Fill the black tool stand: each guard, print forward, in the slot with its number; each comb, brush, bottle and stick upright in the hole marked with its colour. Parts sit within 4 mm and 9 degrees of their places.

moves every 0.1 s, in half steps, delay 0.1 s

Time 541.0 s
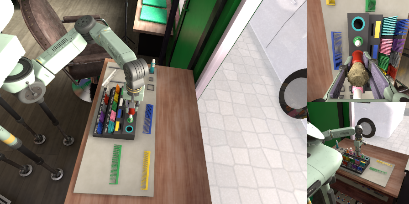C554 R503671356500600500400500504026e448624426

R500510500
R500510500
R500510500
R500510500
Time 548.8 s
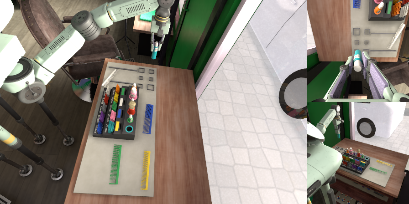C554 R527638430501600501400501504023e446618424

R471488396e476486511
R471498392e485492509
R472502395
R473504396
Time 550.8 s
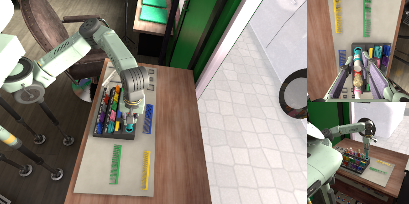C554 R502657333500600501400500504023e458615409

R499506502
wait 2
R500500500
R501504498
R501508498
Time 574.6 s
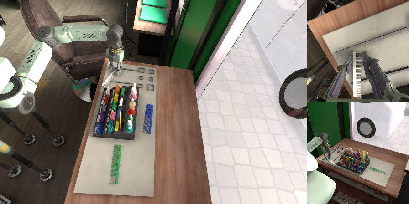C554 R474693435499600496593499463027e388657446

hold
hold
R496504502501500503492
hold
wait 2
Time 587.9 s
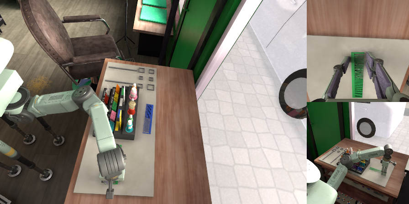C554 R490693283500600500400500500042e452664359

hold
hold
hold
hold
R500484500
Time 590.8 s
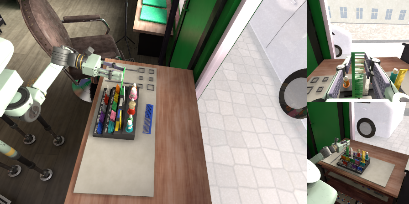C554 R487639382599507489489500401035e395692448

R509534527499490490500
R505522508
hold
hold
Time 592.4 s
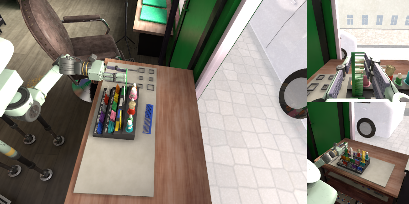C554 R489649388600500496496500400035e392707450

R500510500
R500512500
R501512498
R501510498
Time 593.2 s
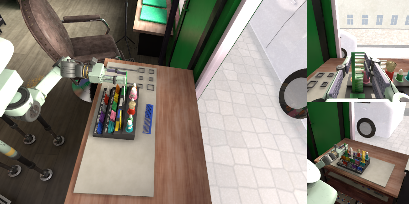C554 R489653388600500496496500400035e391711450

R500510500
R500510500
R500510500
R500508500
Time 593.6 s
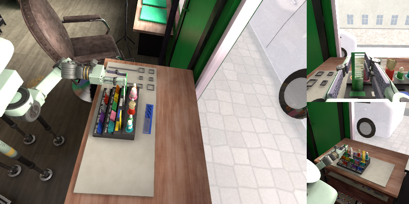C554 R489656388600500496496500400035e391713449

hold
hold
R500502500499500502500
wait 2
R500502500499500502510
R500502500499500502508
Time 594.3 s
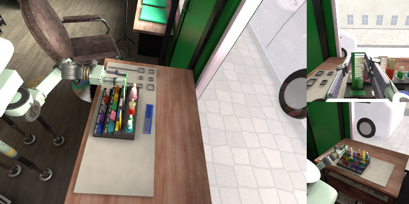C554 R489656388600499496496499400035e390714449

hold
hold
hold
hold
R500496500
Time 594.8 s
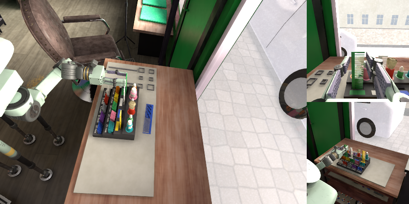C554 R489656388600500496496499400043e391714449

R500488500e497486501
R500478500e497474501
R498468499e500466500
R500458500e503458499
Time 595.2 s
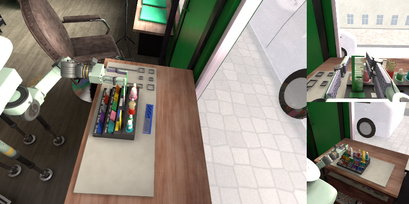C554 R489653388600500496496499400043e390711450

R500448500e503450499
R500452500e500452500
R500456500e500454500
R500462500e500462500
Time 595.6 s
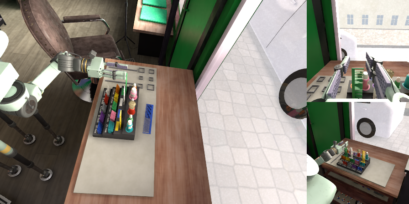C554 R489643388600500496496499400043e391701450

R500462500e501462498
R501460498e500460500
R500458500e501456498
R500462500e500462500
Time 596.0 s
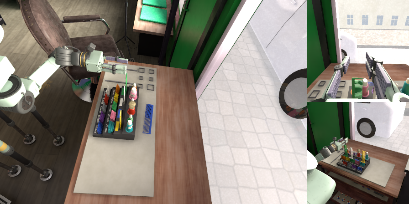C554 R489634388600500496496499400043e391692450

R500462500e500462500
R500460500e500460500
R500462500e500462500
R500466500e500466500
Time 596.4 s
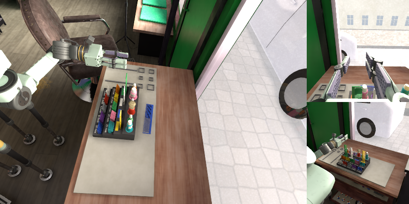C554 R489626388600500496496499400043e391684450

R500464500e500464500
R500464500e500464500
R500466500e500466500
R500468500e500468500
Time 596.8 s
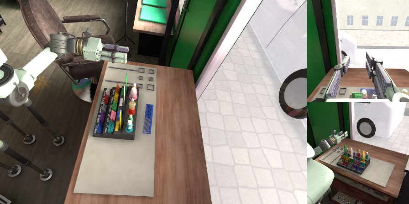C554 R489618388600500496496499400043e391676450

R500468500e501468498
R500468500e498468499
R500472500e496470500
R500484500
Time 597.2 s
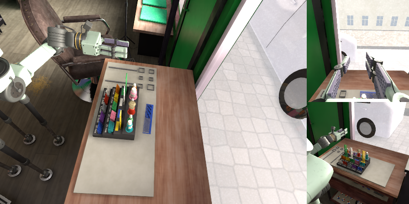C554 R489611388600500496496499400043e391669450

hold
hold
hold
hold
hold
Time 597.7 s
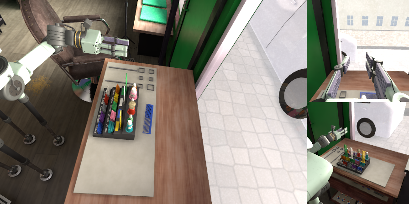C554 R489610388600500496496499400043e390667450

R507502488501506510500
R516508475502514523500
R526514459506522539500
R533522447510530551503
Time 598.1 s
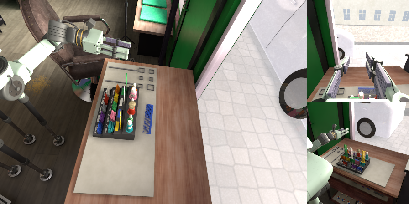C554 R492611384599511490490499401043e392663450

R537530438513538558500
R539538435518544558503
R539544437521548553500
R540552440524554548500
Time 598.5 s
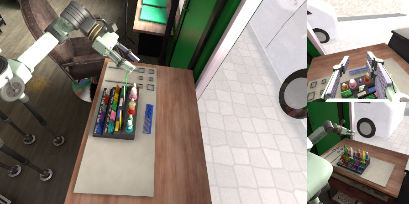C554 R500618372579552468462500408047e403645445

R540562445527558540500
R540570447530560535500
R540576452533560530503
R540582452535560527500
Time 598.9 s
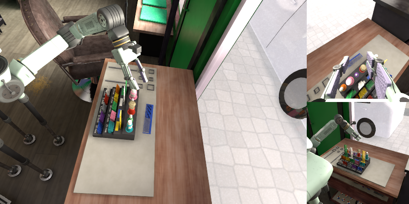C554 R509632360542579455427500432048e423638434

R539588453538558522500
R538592458540556518500
R534594460541552514500
R532596464541550509500e551484414
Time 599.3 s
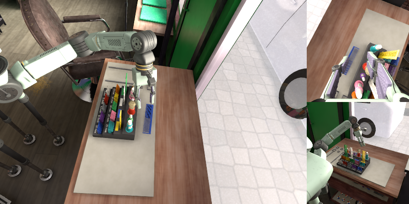C554 R517651351510594468405500469050e441635415

R530600467540546504503e539492427
R529598473535540501500
R523598479527530498500
R517592485520522498500
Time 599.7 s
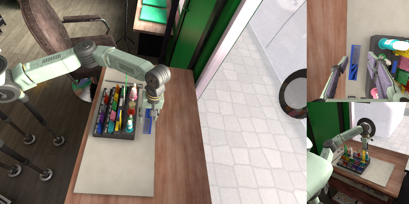C554 R523675343499600495400499503053e452636396

R508568491511512497500
R502546497
R502522501
hold
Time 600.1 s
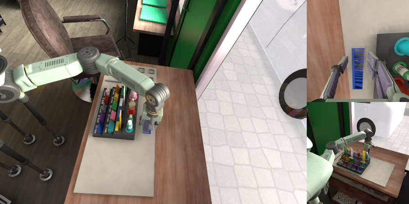C554 R524685342500600500400500509053e453640395

R500500500
hold
R500504500
R499518497
R498534496
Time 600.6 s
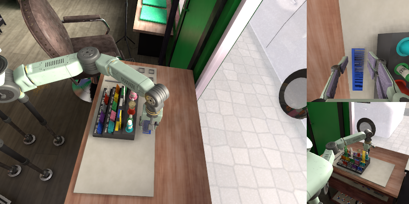C554 R525686342500600500400500508053e453641395

R498538496
R500532500
R500518500
hold
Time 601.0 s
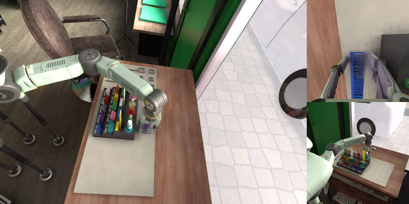C554 R524693342500600500400500508053e453644396

hold
R500502500500502500481
hold
hold
hold
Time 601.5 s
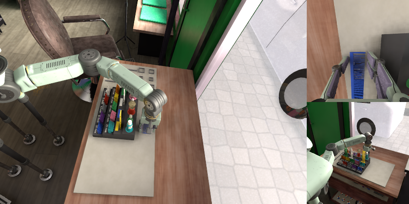C554 R524693342500600500400500509047e453645396

hold
hold
hold
hold
R501484498
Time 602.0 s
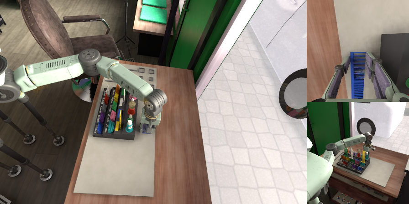C554 R524693342500600500400500509041e453645396

R501458498500498500500
R498426499498496499500
R496404502496492500500
R494392501488488500500
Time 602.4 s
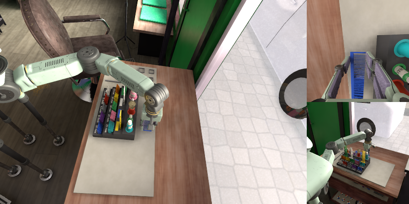C554 R524682342501600499400501507041e453640395

R492388502483482501500
R491388504478474501500
R491388504475468498500
R488388504470464495500
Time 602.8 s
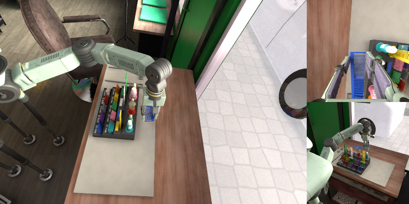C554 R522658342502599486400501491041e450631396

R485388505465458492500
R484386507461454490500
R481386507460450484500
R480392509459446479500e445494576
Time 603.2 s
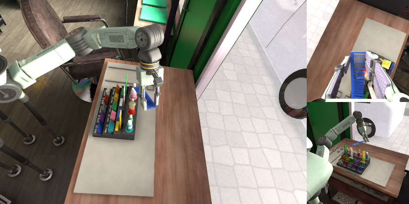C554 R519634343517592464408501460041e444624404

R478396510459444474500e438498579
R475404510461442468500e429496579
R472414511463442465500
R465426514468442461500
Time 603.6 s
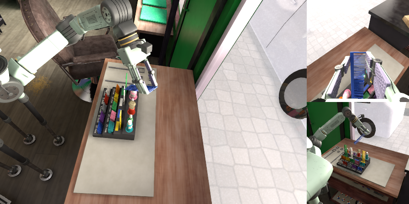C554 R514612345553572455433502425041e430622421

R456432517469444455500
R442446520475448449500e407486555
R430458522479452447500e435510544
R425468521483456444500e454518532
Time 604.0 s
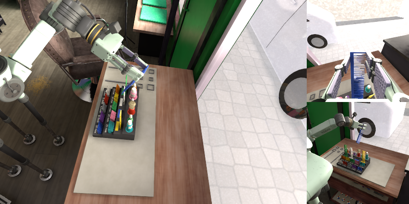C554 R503599349588539472469502405041e411618433

R425476521487460445500e460508522
R439486518492470457500e471498512
R459494512496480472500e485494505
R481500507499490487500e494494499
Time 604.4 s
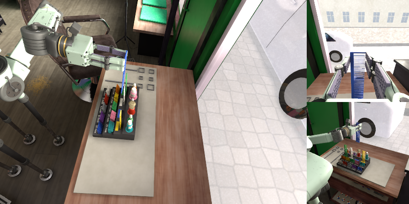C554 R489594353600503493493500400041e402620439

hold
R502500501500498500500
R502500501
hold
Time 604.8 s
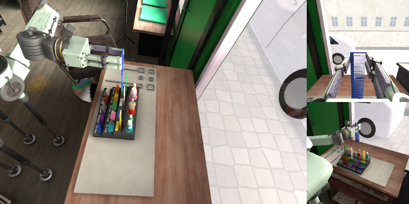C554 R487594354600499497497500400041e401620439

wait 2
R500502500
R500510500e502512501
R500522500e502524501
R502534501e500536500
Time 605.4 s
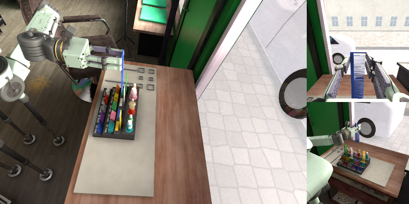C554 R487596354600500497497500400041e401620439

R502544501e500542500
R500552500e501546503
R500548500e502544501
R500542500e500542500
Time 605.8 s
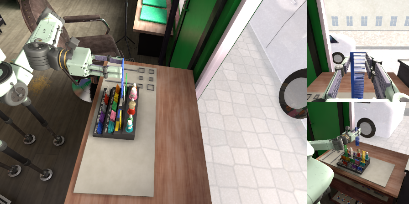C554 R488606354600500497497500400041e401629439

R500540500e500542500
R498544499e500542500
R500542500e500542500
R500540500e500540500
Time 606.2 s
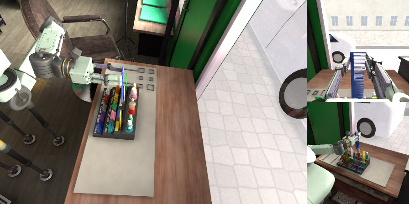C554 R487615354600500497497500400041e401638439

R500538500e500538500
R500536500e500538500
R500538500e500540500
R500540500e500540500
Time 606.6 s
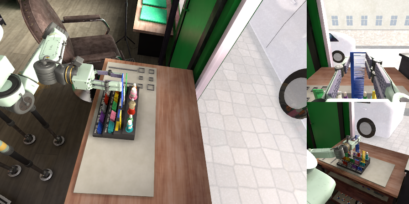C554 R488623354600500497497500400041e401647439

R500536500e500536500
R500536500e500536500
R500538500e500538500
R500538500e500538500
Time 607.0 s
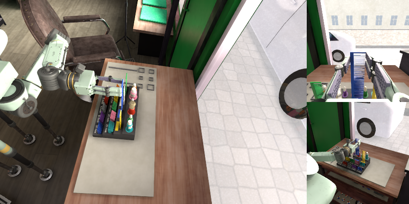C554 R488631354600500497497500400041e401655439

R500536500e500538500
R500536500e498538499
R500532500e499536497
R500520500e499526497
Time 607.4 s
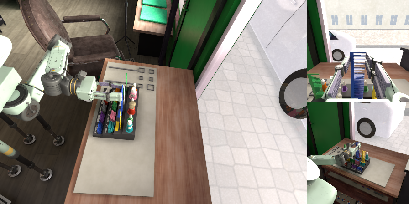C554 R488639354600500497497500400041e401663439

hold
R500502500
hold
hold
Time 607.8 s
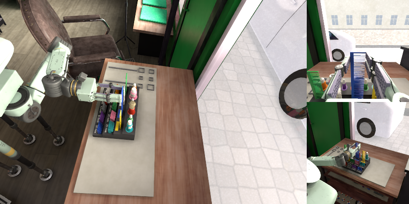C554 R488641354600500497497500400041e401666439

hold
R500502500
R502506501
R503510502
R503510502497502501500
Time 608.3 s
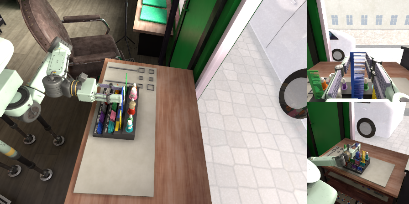C554 R488642354600500497497500400041e401667439

R502510501
R502510501
R500512500
R500512500
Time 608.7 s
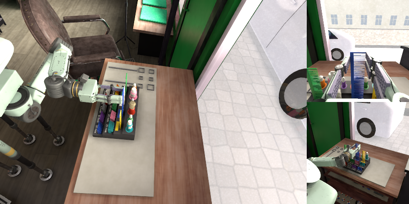C554 R488644354600500496496499400041e401669440

R500512500
R500510500
R500510500
R500512500
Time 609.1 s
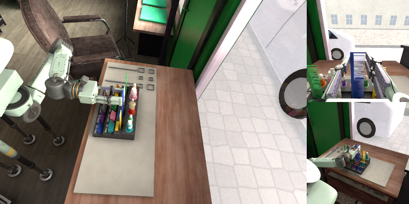C554 R488646354600500496496499400041e402670440

R500512500
R500510500
R500510500
R500510500
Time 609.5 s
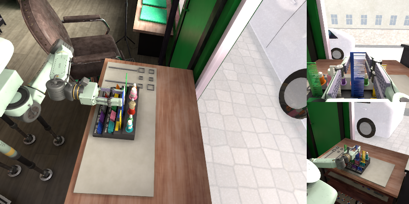C554 R488648354600500496496499400041e402671441

R500510500
R500512500
R500512500
R500510500
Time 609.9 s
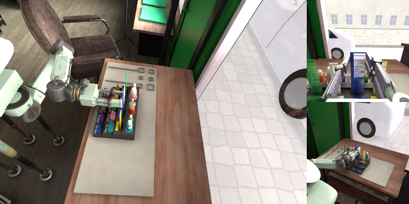C554 R488651354600500496496499400041e402672441

R500510500
R500510500
R500512500e496498500
R500512500
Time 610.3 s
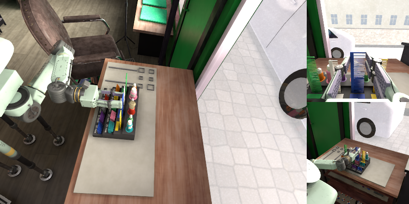C554 R488653354600500496496499400041e402673441

R500508500
hold
hold
R500502500500500500510
